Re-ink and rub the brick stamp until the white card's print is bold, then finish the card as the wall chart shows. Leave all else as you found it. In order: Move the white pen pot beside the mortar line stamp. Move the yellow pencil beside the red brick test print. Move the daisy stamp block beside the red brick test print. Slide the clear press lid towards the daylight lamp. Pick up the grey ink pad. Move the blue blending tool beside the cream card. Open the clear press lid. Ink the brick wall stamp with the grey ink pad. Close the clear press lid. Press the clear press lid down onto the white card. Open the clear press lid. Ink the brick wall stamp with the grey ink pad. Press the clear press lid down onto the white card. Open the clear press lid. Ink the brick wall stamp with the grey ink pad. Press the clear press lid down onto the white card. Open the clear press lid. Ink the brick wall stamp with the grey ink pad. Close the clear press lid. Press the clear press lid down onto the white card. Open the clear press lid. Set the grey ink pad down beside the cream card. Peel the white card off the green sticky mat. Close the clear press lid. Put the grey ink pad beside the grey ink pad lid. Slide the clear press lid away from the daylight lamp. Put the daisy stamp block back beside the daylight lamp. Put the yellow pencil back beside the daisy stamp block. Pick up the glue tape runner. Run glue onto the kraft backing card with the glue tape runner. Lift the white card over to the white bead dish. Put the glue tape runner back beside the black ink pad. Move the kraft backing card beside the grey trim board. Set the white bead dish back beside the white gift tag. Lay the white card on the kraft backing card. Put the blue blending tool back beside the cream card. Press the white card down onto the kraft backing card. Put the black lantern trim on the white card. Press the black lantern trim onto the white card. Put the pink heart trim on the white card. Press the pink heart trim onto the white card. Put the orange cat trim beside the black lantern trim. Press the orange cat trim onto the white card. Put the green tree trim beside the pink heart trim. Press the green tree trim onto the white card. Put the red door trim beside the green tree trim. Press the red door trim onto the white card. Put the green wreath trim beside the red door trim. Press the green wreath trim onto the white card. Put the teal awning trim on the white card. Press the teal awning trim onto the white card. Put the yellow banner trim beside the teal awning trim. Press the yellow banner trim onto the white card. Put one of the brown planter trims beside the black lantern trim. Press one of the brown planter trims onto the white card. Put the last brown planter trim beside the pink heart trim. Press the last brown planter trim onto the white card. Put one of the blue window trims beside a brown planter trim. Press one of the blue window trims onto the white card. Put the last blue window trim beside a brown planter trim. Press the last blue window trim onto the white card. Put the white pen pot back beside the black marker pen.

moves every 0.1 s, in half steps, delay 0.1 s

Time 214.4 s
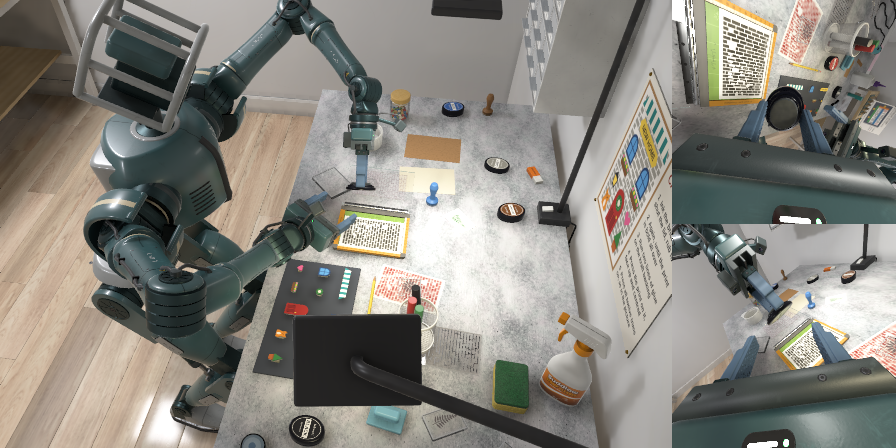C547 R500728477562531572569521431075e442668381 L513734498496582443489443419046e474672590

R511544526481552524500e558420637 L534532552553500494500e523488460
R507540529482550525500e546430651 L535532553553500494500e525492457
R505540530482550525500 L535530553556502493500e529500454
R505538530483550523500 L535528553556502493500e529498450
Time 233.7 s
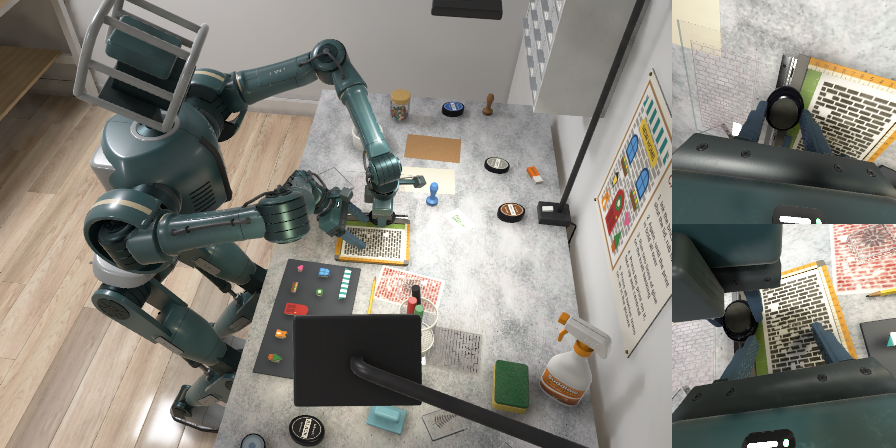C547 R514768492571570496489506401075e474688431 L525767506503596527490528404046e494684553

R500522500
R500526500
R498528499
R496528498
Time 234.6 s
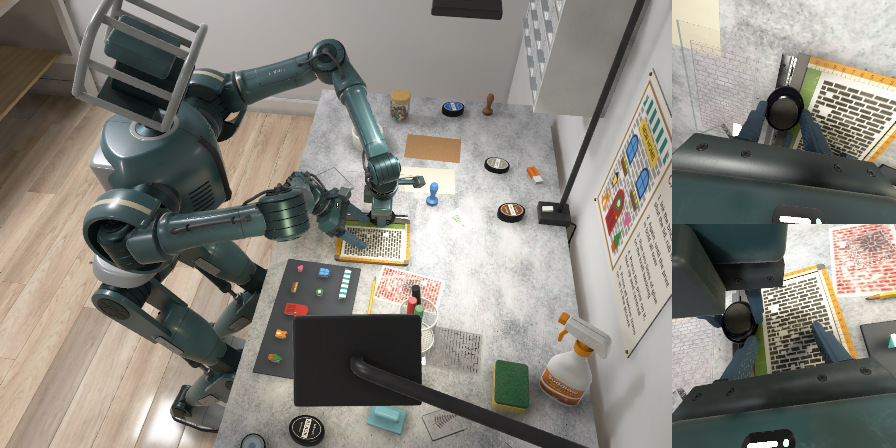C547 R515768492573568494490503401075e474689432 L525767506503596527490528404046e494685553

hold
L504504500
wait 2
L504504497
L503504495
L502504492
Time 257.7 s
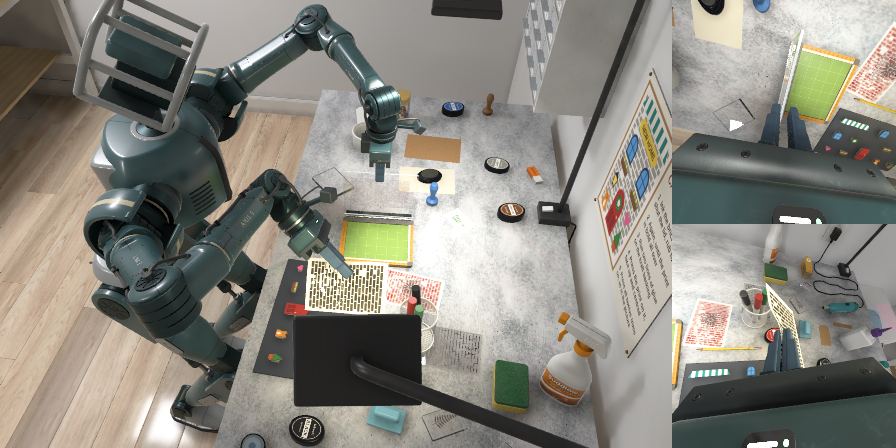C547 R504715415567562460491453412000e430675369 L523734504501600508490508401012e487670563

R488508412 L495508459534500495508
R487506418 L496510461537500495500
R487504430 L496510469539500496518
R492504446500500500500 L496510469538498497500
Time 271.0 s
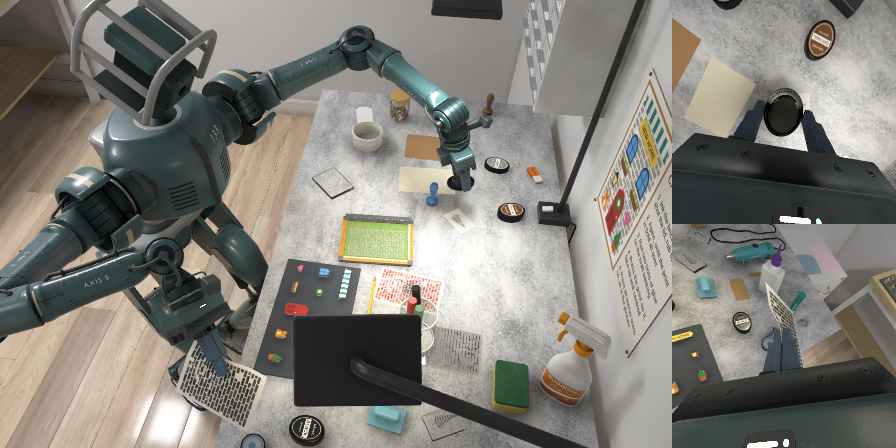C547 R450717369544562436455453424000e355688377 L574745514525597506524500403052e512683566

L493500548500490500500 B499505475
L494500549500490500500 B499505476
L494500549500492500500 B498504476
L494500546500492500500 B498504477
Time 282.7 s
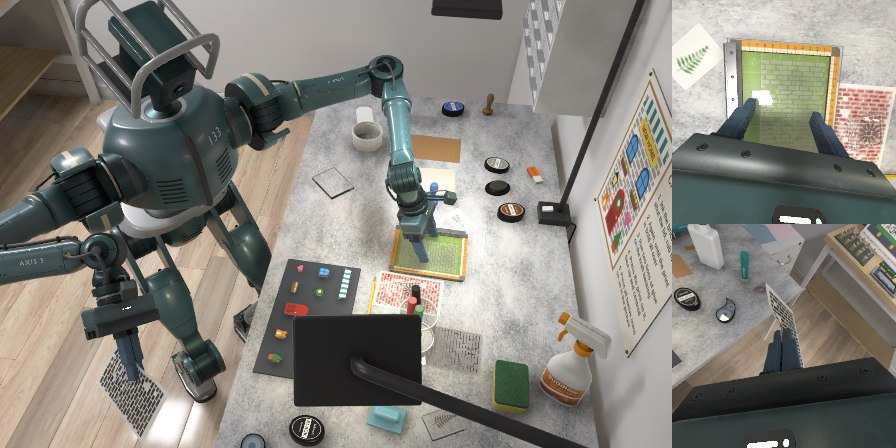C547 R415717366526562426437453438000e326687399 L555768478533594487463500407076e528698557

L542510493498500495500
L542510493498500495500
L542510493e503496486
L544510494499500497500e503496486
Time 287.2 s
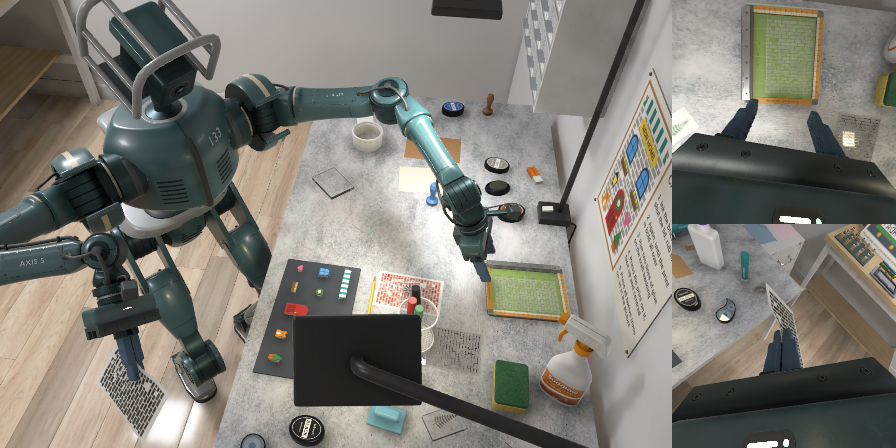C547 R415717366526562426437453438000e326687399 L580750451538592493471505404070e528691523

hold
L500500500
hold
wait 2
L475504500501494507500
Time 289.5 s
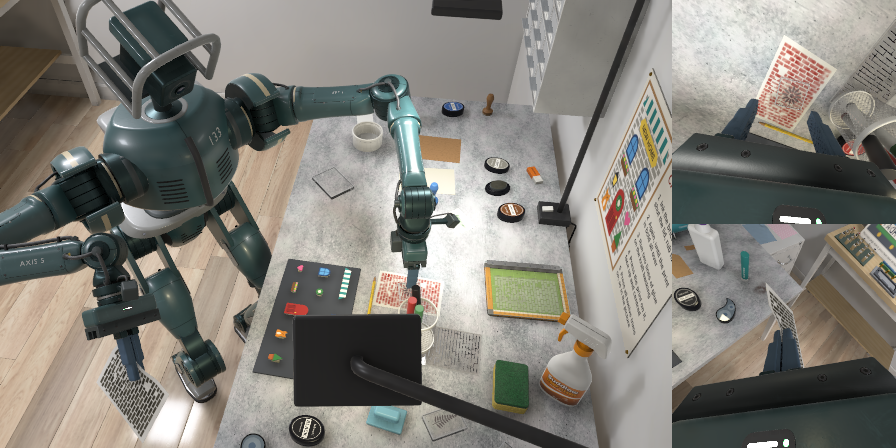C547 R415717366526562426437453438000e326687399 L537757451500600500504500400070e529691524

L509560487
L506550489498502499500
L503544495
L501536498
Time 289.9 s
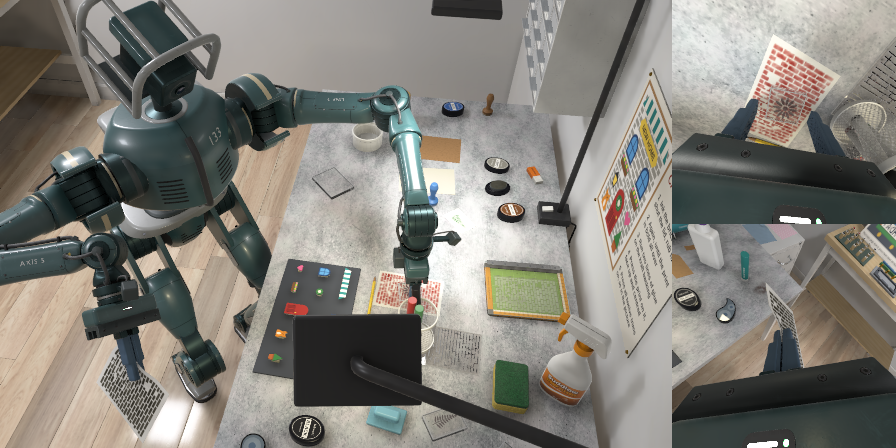C547 R415717366526562426437453438000e326687399 L539769448500600500503500400070e529696521

L500524500
hold
hold
hold
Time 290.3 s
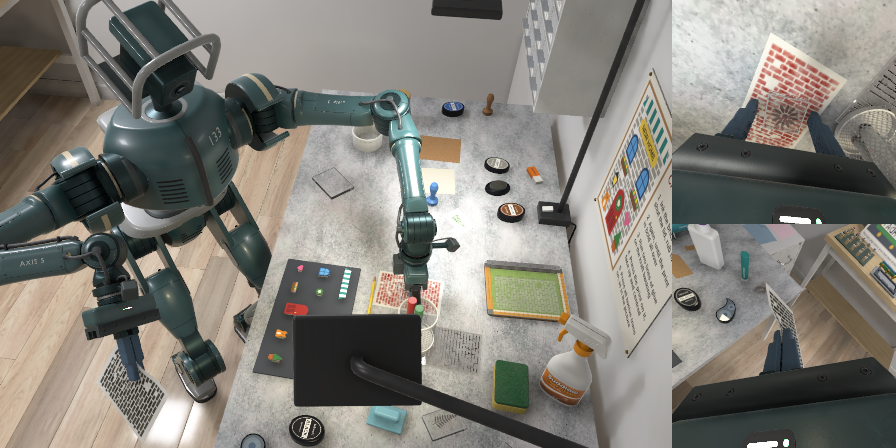C547 R415717366526562426437453438000e326687399 L539772448500600500503500400070e529698521

L500498500500500500495
hold
hold
L500500500500500500495
hold
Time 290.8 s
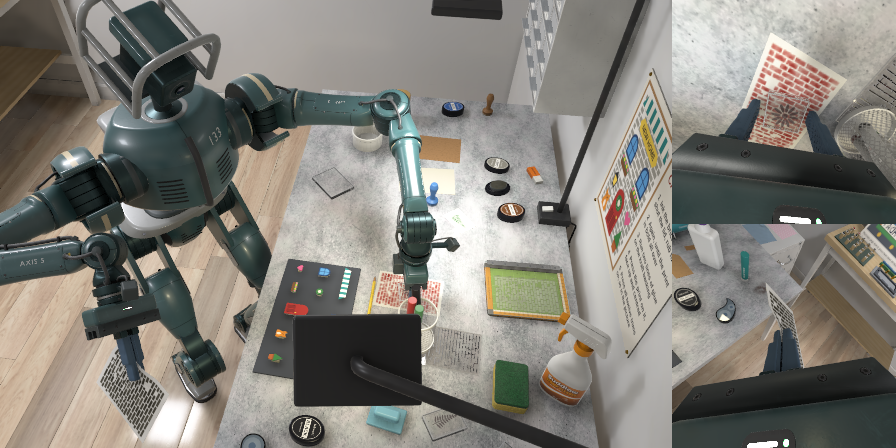C547 R415717366526562426437453438000e326687399 L539771448500600500503500400061e529698521

L500500500500500500495
hold
L500500500500500500495
hold
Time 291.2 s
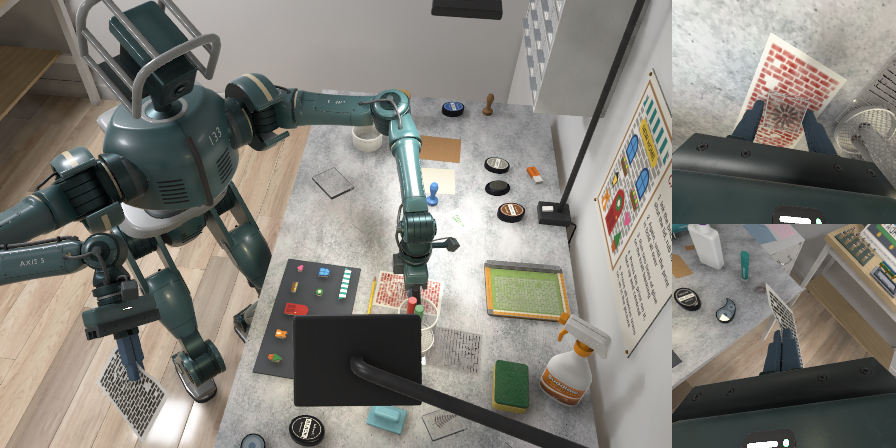C547 R415717366526562426437453438000e326687399 L539771448500600500503500400052e529698521

L500500500500500500495
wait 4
L500480504
L500464513
L501466541
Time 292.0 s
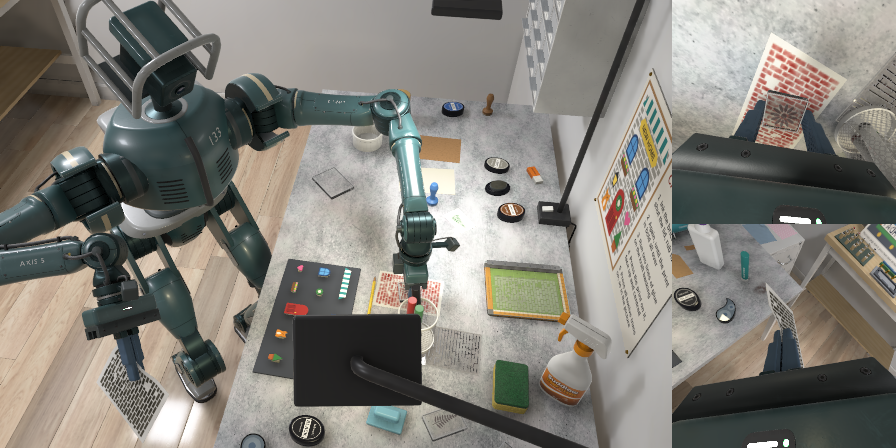C547 R416717366526562426437453438000e326687399 L539769449500600499503499400051e529696522

L503484572
L504494590
L501496596502502501500
L501498600e495498599
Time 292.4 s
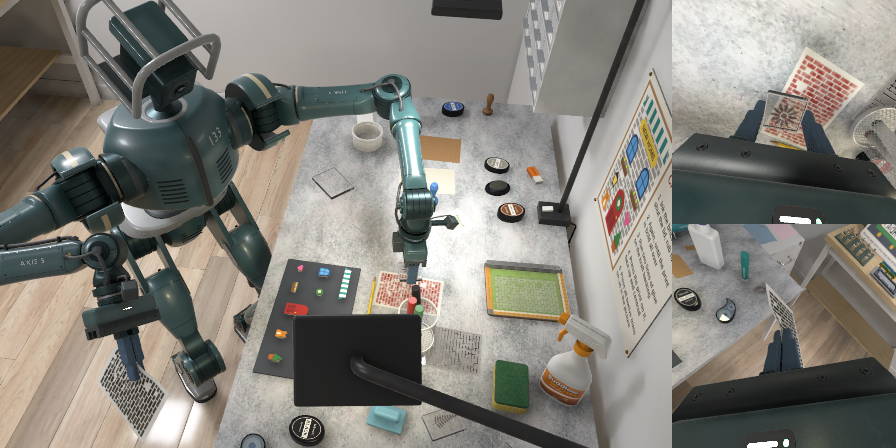C547 R416717366526562426437453438000e326687399 L539765467500600499502499400051e530696540

L500498598
L501500584
L500504568
L502514544
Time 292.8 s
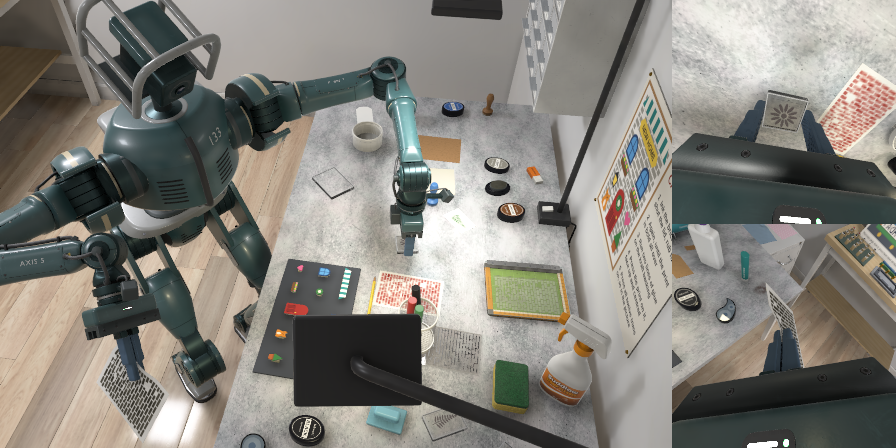C547 R415717366526562426437453438000e326687399 L539765483500600499502499400051e528697558

L501522523500502500500
L501528507
L501528503500500500500
L500518500
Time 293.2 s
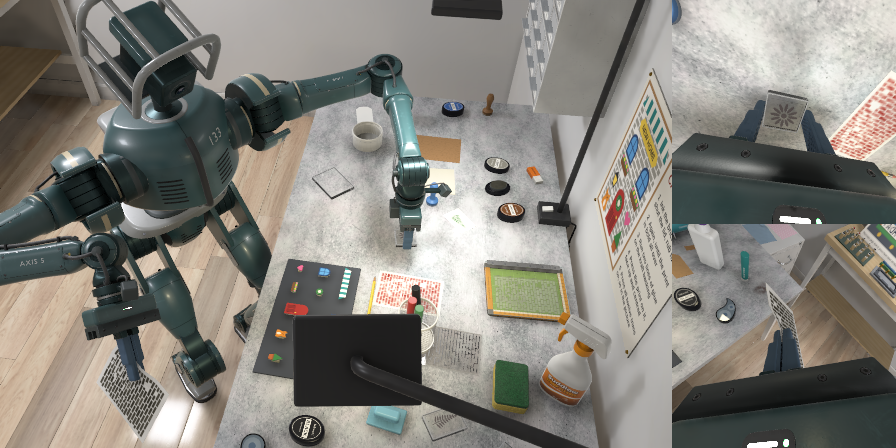C547 R415717366526562426437453438000e326687399 L539770488500600500501500400051e527699560

hold
hold
hold
L500502500500500500490
L500504500500500500515
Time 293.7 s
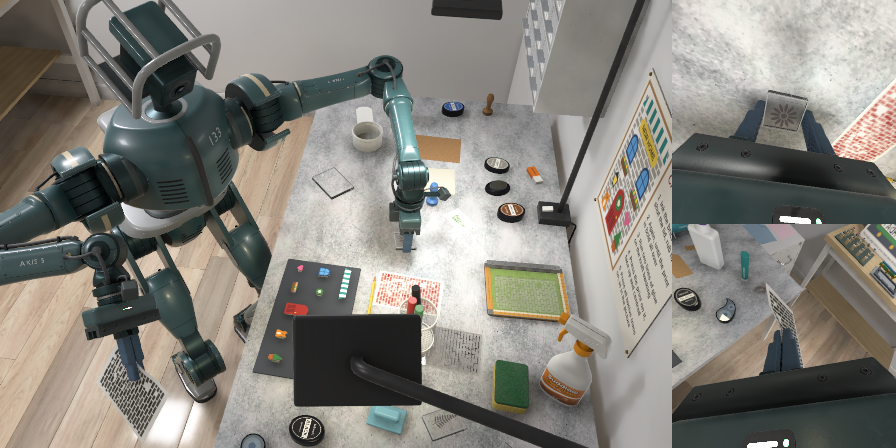C547 R415717366526562426437453438000e326687399 L539772488500600500501500400051e527699560

hold
hold
hold
hold
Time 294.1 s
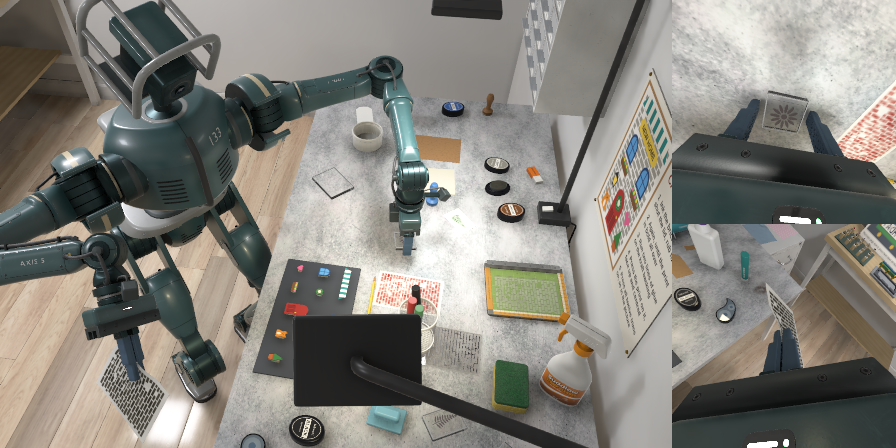C547 R415717366526562426437453438000e326687399 L539772488500600500501500400066e527700560

hold
L501474498
L498450495500502500462
L488446480500520500500
L479460459503542499500
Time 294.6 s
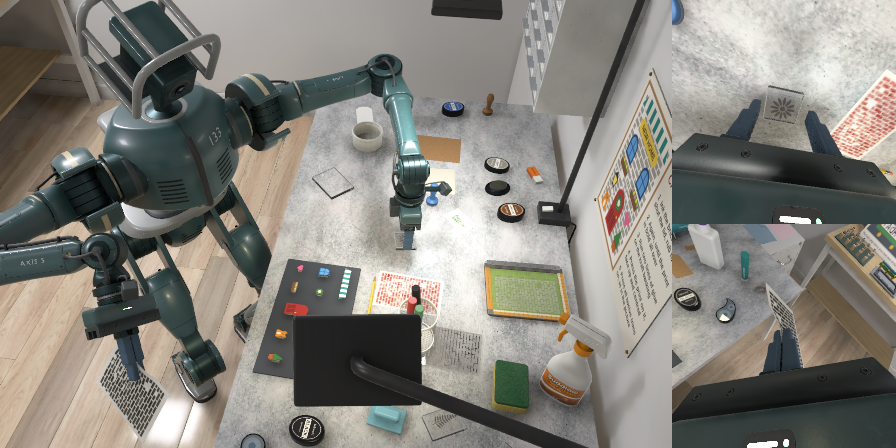C547 R415717366526562426437453438000e326687399 L538764486500600499496499400054e527698559

L470478441503562499500
L465490429500574500500e511478433
L462498426500578500500
L462496423500578500500
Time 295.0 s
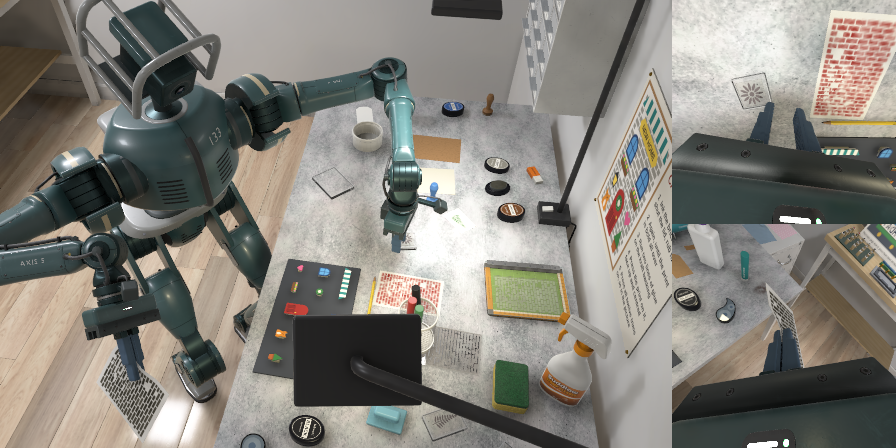C547 R415717366526562426437453438000e326687399 L531761472500600500448500414028e530694546

L460498422500578500500
L461498425500578500500
L462496423500578500500
L462496423500578500500e489492422
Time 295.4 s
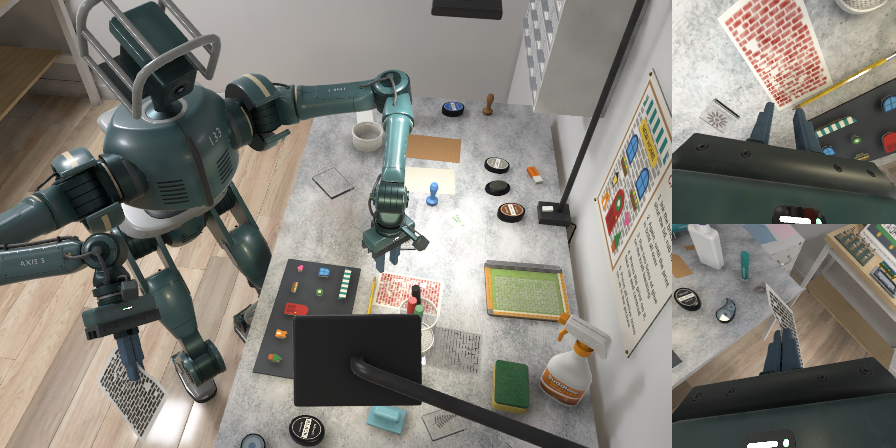C547 R415717366526562426437453438000e326687399 L523761456500600501410501456028e530693529

L462498426500576500500
L463498428499574502500
L470498441499562502500
L478496457498546499500
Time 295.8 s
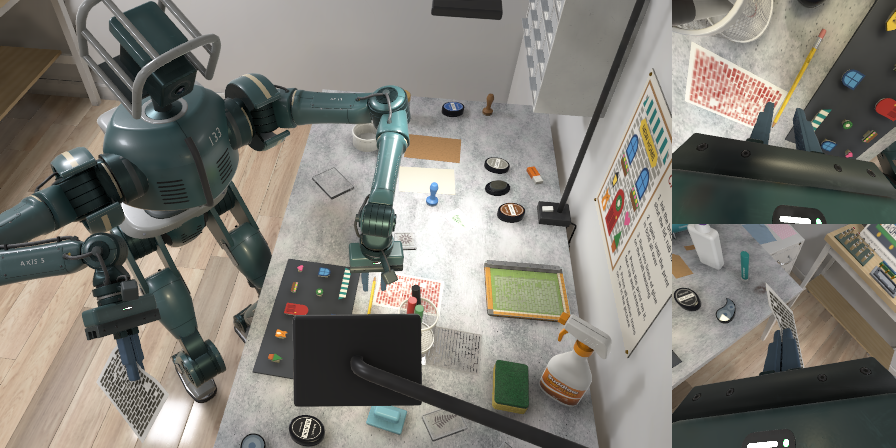C547 R415717366526562426437453438000e326687399 L516760441500600501400499506028e526693514

L489498478498524499500
L498500492
hold
L500500500500500500500
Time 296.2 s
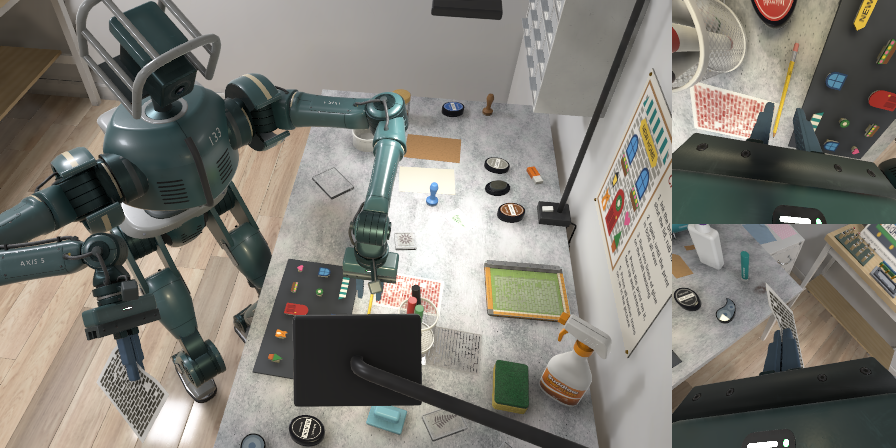C547 R415717366526562426437453438000e326687399 L515760438500600500401500517028e526693511

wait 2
L500522500500500500497
L503542499
L503548499
L503540499
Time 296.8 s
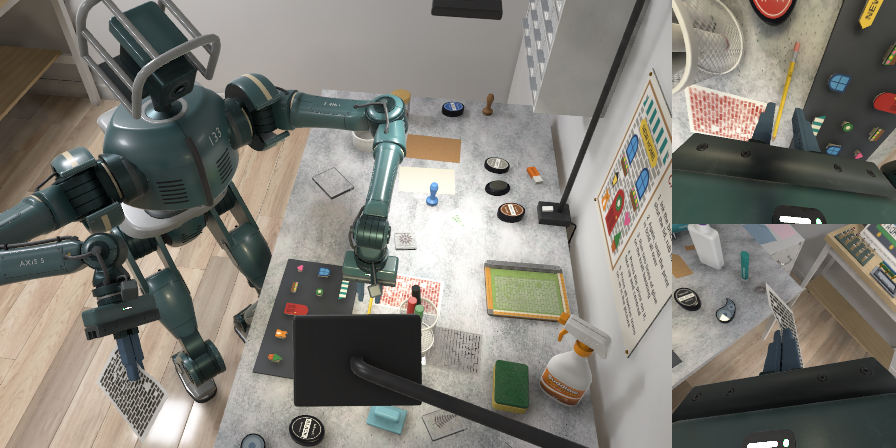C547 R415717366526562426437453438000e326687399 L515765438500600500401500517025e526696510

L500534500
L500528500
L500516500
hold
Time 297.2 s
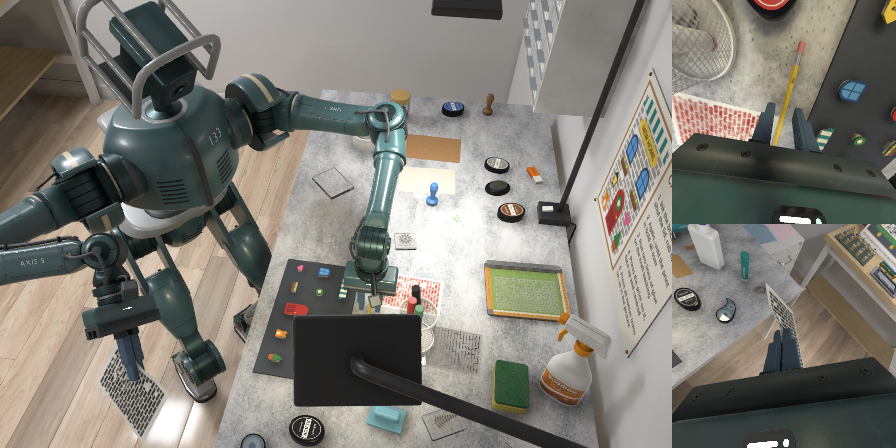C547 R415717366526562426437453438000e326687399 L515772438500600500401500517025e526699510

hold
L500500500498500499495
hold
L502500501500500500500
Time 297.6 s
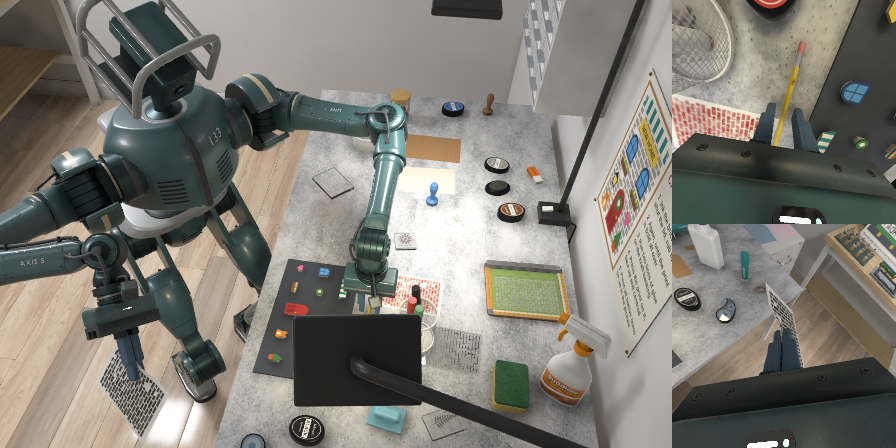C547 R415717366526562426437453438000e326687399 L515772438500600499401500517020e526699510

L500498500500500500495
L500500500
L500500500500500500495
hold
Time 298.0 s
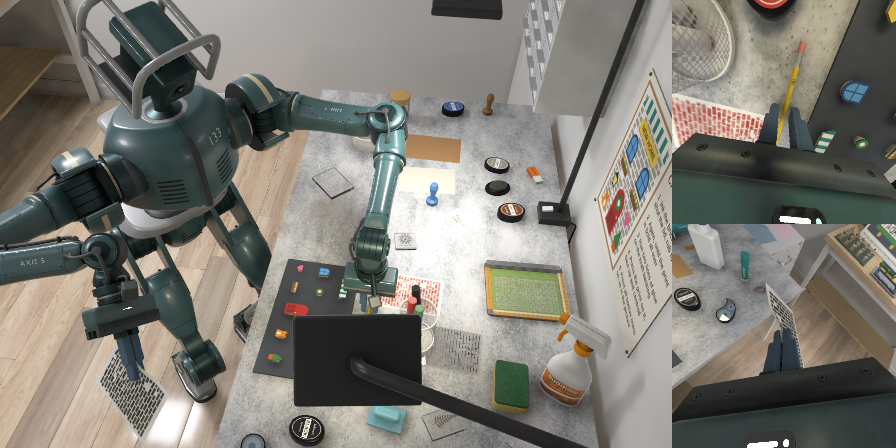C547 R415717366526562426437453438000e326687399 L515772438500600500401500517010e526699510

L500500500500500500497
hold
L500500500500500500497
hold
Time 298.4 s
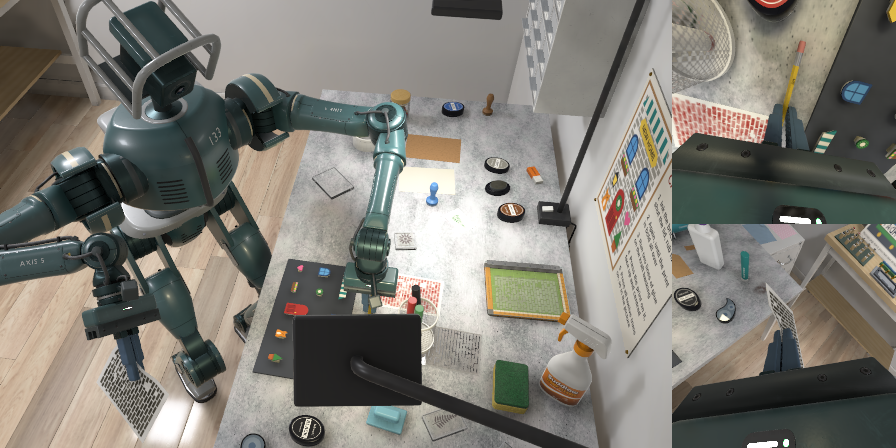C547 R415717366526562426437453438000e326687399 L515772438500600500401500517006e526699510

hold
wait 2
L500476500
L504456505
L517454523
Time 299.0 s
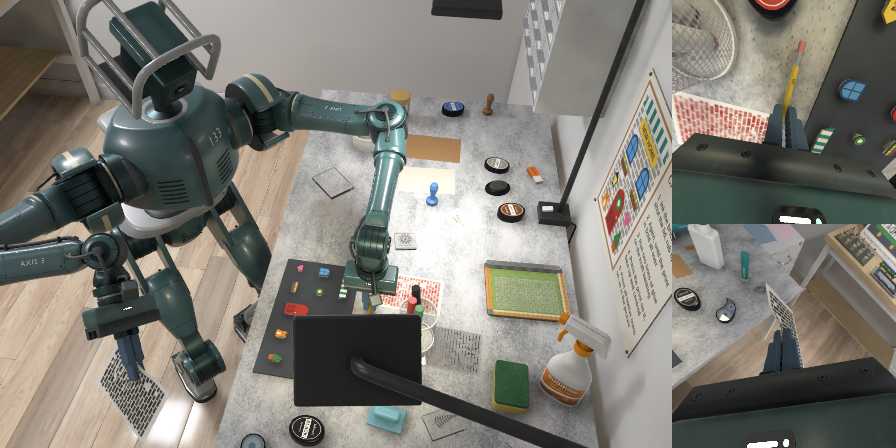C547 R415717366526562426437453438000e326687399 L516768438500600499401500517006e526697511

L534468547e513478552
L549484569500498500500
L561494582
L565500587502496501500
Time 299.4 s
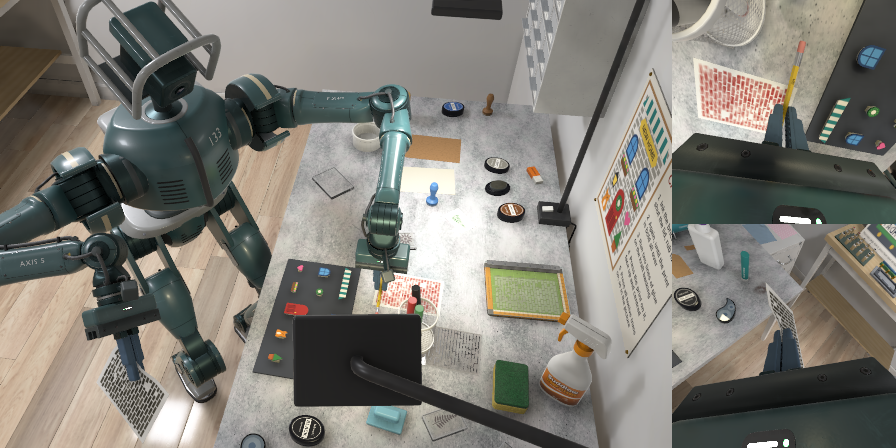C547 R415717366526562426437453438000e326688399 L525763451500600499401501516006e529695525

L565502587
L564502588
L564500588500498500500
L564500588
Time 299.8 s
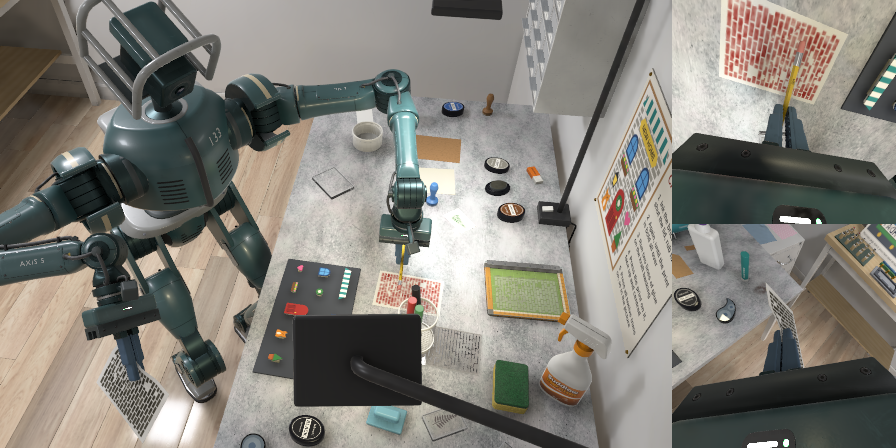C547 R415717366526562426437453438000e326688399 L538763470500600499401500514006e530697544

L563500586501498498500e490506574
L559500581501496498500e488506566
L554500574e488506552
L541508556502498501500
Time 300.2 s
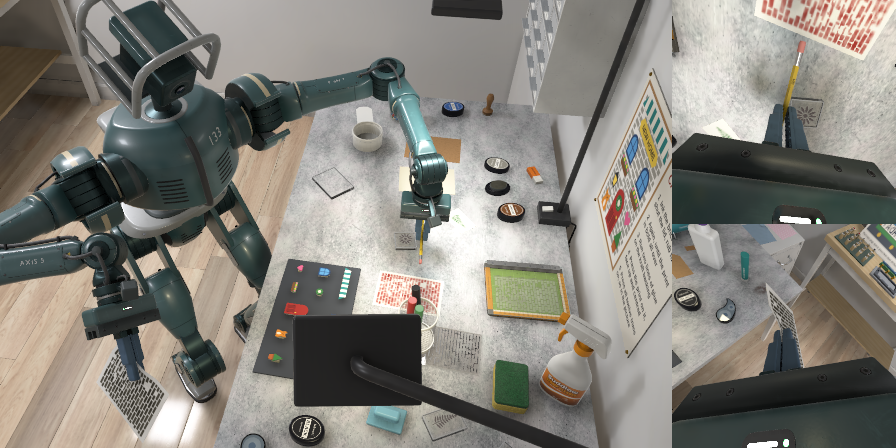C547 R415717366526562426437453438000e326687399 L550764487500600499401500513006e528699558

L529516536
L515526519
L505530507
L502530501
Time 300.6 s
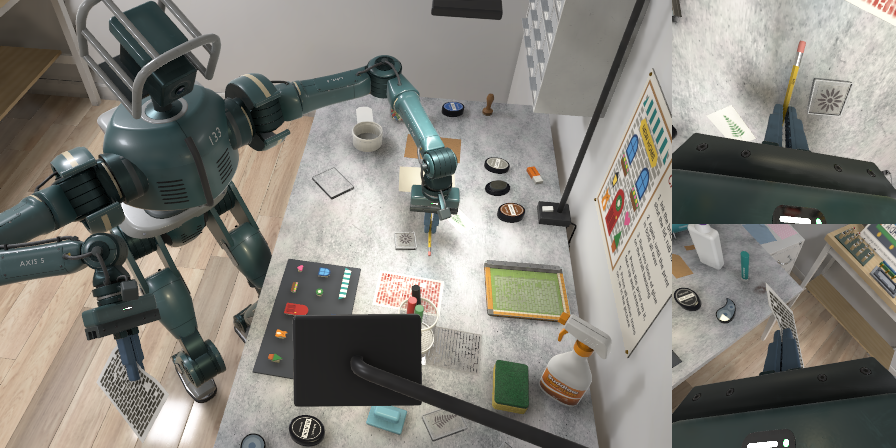C547 R415717366526562426437453438000e326687399 L554768492500600500401500512006e527700561

L500528500
L500518500
hold
hold
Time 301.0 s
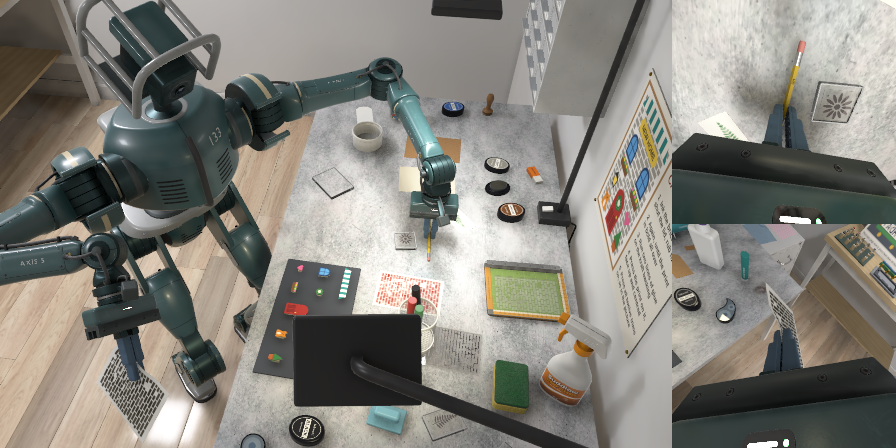C547 R415717366526562426437453438000e326687399 L554772493500600500401500512006e527701561

hold
hold
L500500500500500500516
hold
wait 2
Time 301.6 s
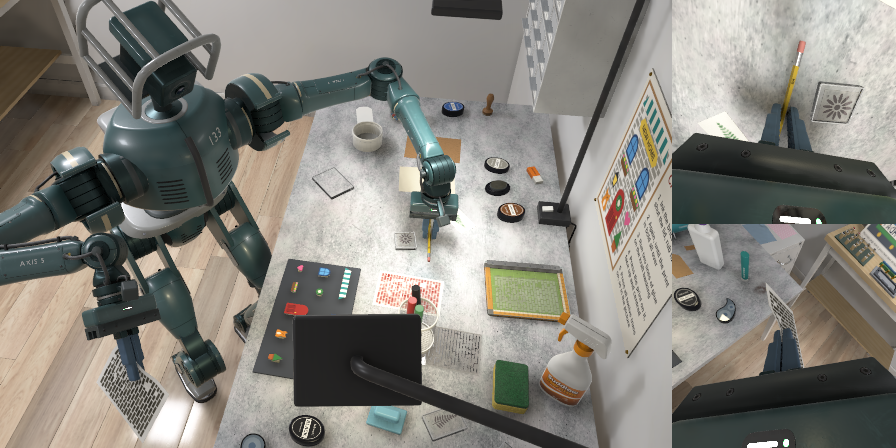C547 R415717366526562426437453438000e326687399 L554772492500600500401500512020e527701561

hold
hold
L500472500
L496444498500500500540
L486426488498500499540
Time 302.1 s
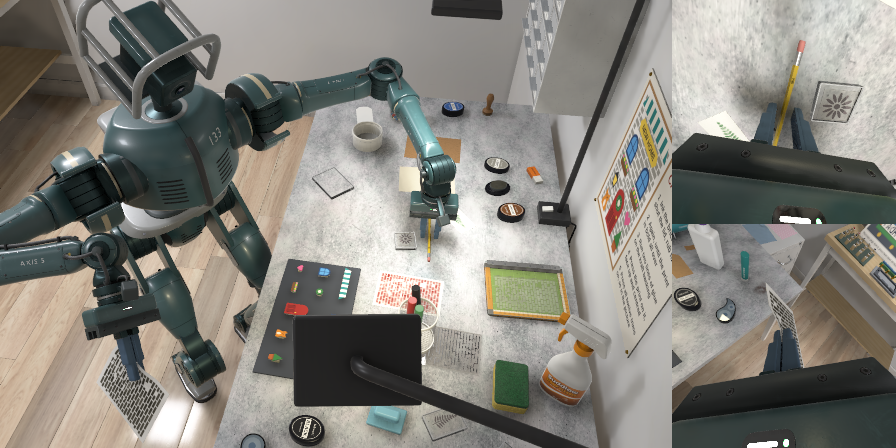C547 R416717366526562426437453438000e326687399 L554768492500600500401500512022e527700561

L471428473494498499540
L448446452488496501537
L430466436486496501500
L421476427484496501500e505482478
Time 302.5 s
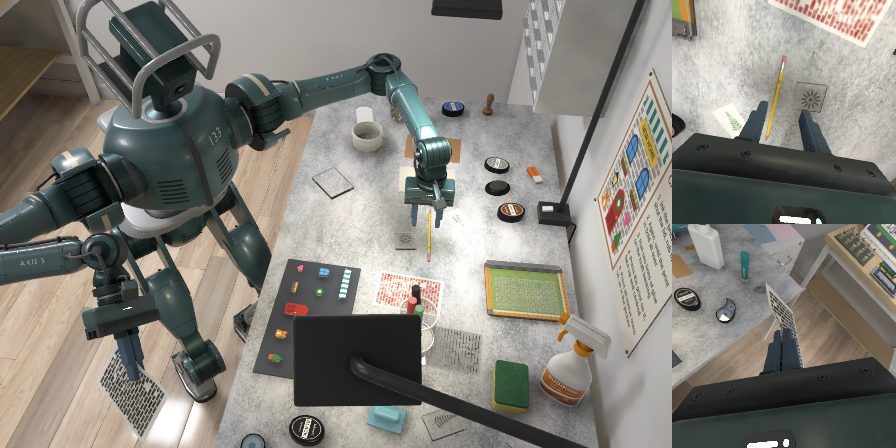C547 R415717366526562426437453438000e326687399 L546755485500600494401501510053e527698560

L419480427484496501500
L419480427484496501500
L418480425484496501500
L418480425484494501500
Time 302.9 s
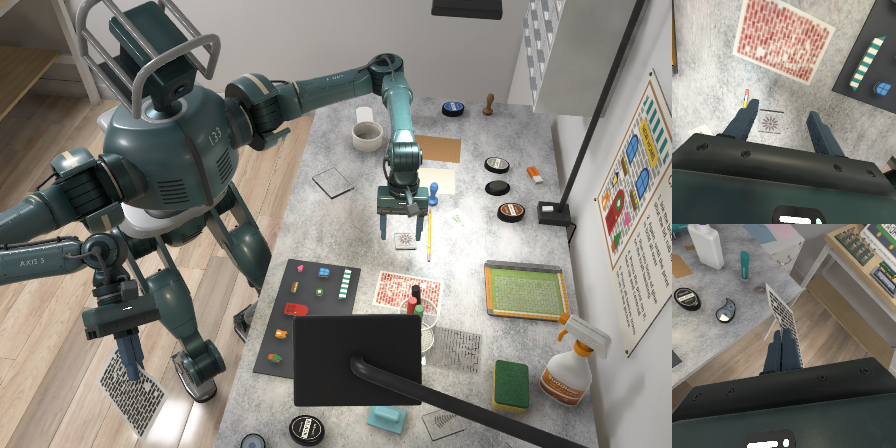C547 R415717366526562426437453438000e326687399 L529751469501598483400502507068e529695552

L419480427481494501500e504480450
L419480427481496501500
L419478426482496500500
L421482422484496501500
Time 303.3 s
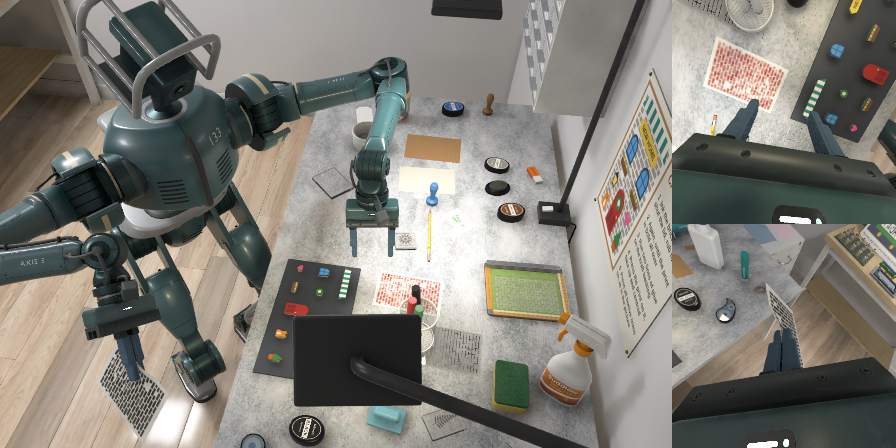C547 R415717366526562426437453438000e326687399 L513747454502596471400503503068e529690541

L423484419483496502500
L429488417481496501500e489482419
L430492413482496500500e484482415
L437496410482496500500e479488412
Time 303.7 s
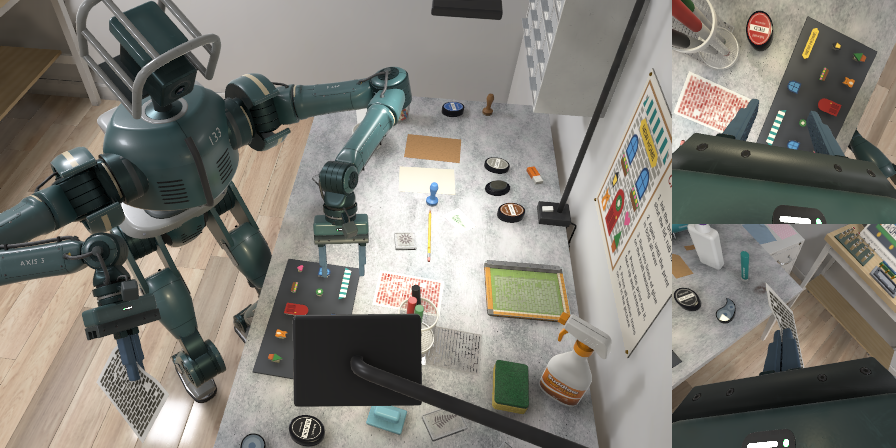C547 R416717366526562426437453438000e326687399 L497744436503591459400503499068e528687523

L439500406482494500500
L444504405482494500500
L450508403484496501500
L453510400484496501500
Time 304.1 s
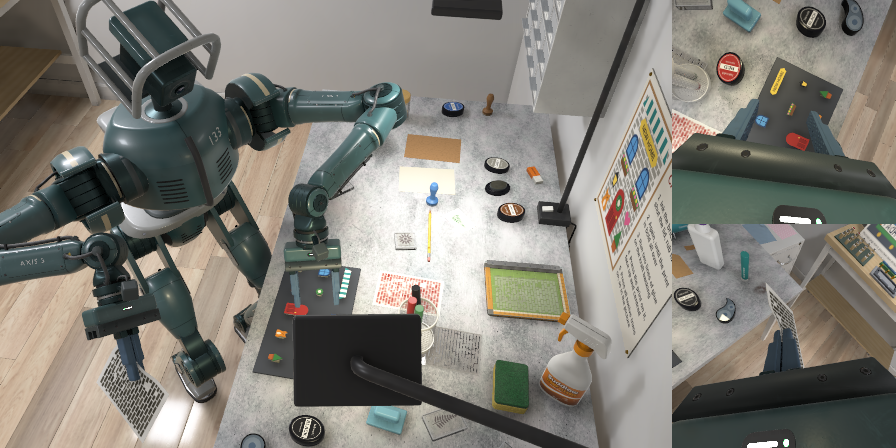C547 R415717366526562426437453438000e326687399 L484744416506586449400503495068e521687504

L454512399482496500500e456514420
L456512400482496500500e451518422
L457510398482496500500e448520427
L459512399482494500500e443524429
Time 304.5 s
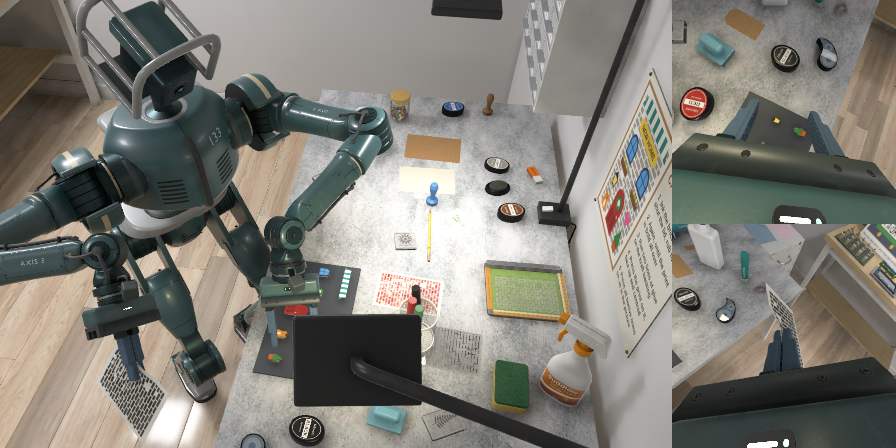C547 R415717366526562426437453438000e326687399 L475746395507579440400502492068e511691487

L459512399482494500500
L456512400482496500500
L458510401483496498500
L461510407485496499500
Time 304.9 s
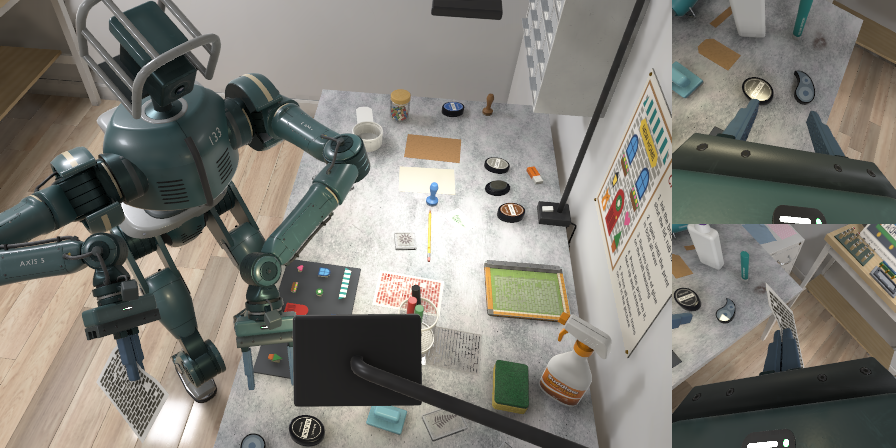C547 R415717366526562426437453438000e326687399 L465749374509572431401501488068e497698473

L467510417487496500500
L475508437489496499500
L484504458492498498500
L496502478494498499500
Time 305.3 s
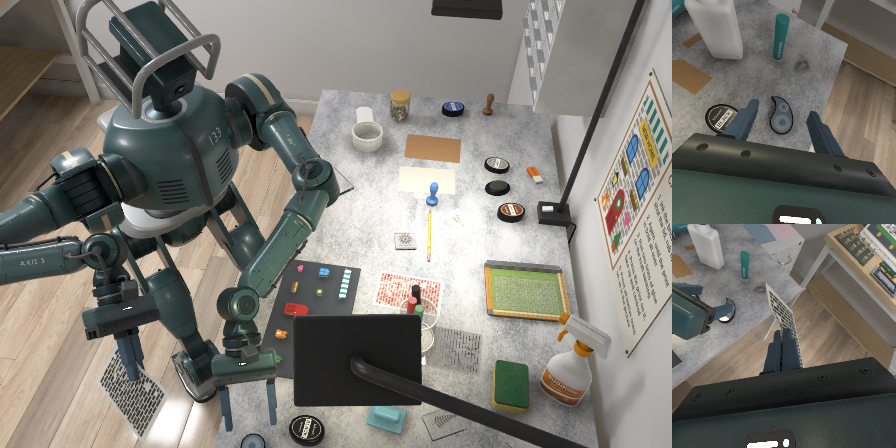C547 R415717366526562426437453438000e326687399 L458751358511566425401500485068e484703465

L502500492
hold
hold
hold
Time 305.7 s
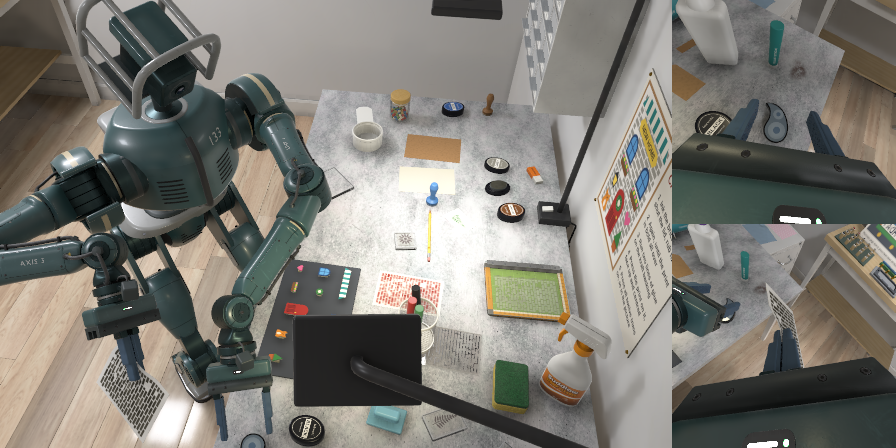C547 R415717366526562426437453438000e326687399 L458751356512564424401500485068e483704465

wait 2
L500522509496500498500
L499544520492500498500
L499556522489500499500
L502552517488500498500e518524509
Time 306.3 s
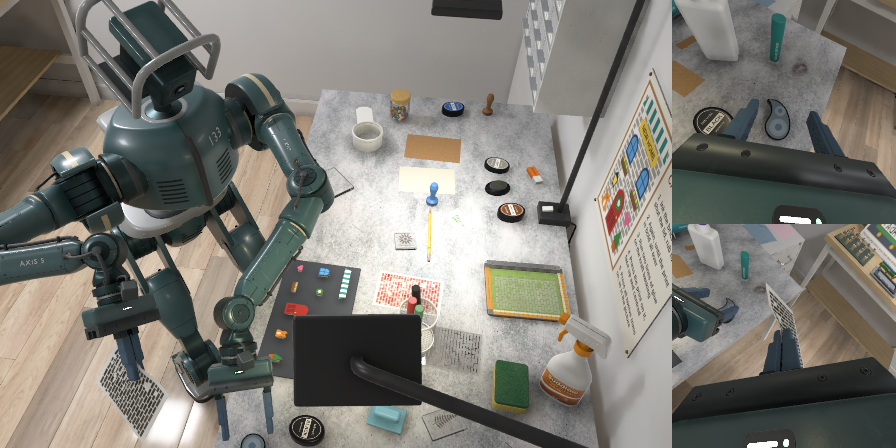C547 R415717366526562426437453438000e326687399 L458757359512561422401500485068e486707466

L502548505e504526505
L501542494e488528496
L502536488e481526492
L501530485
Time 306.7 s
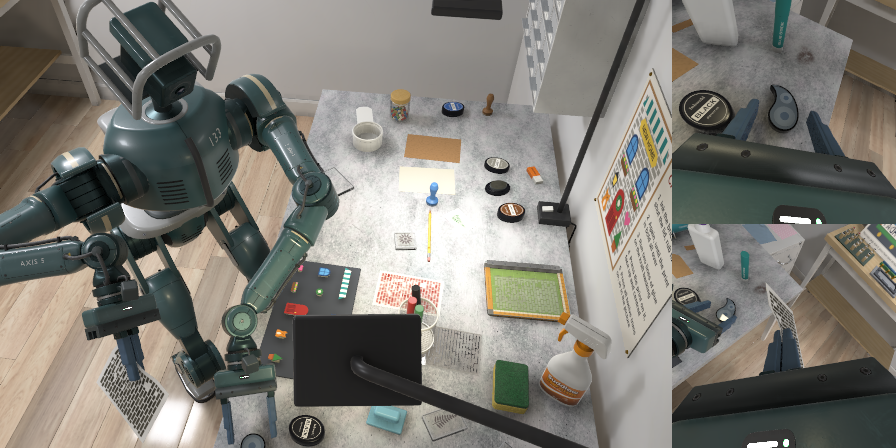C547 R415717366526562426437453438000e326687399 L458766359513558419401501485068e485713466

L503518490
hold
L500500500
hold
L500500500500498500460
